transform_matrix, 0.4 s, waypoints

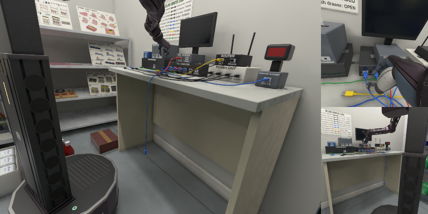R 574 -221 970, 39 35 -85, 66 -75 0, 14, tips 12 21 104, 13 58 105, 5 36 62, -8 34 55, -18 33 50. Base. Camera -300 -776 939, 80 51 -31, 55 -83 6
matrix: 0.639 0.664 0.389 0.574 0.566 -0.748 0.346 -0.221 0.521 -0.001 -0.854 0.970; gripper: 0.014; thumb: 0.012 0.021 0.104; index: 0.013 0.058 0.105; middle: 0.005 0.036 0.062; ring: -0.008 0.034 0.055; little: -0.018 0.033 0.050
base: 0.000 0.000 0.000

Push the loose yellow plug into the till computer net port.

matrix: 0.501 0.808 0.309 0.587 0.688 -0.589 0.423 -0.187 0.524 0.001 -0.851 0.893; thumb: 0.013 0.020 0.104; index: 0.013 0.059 0.105
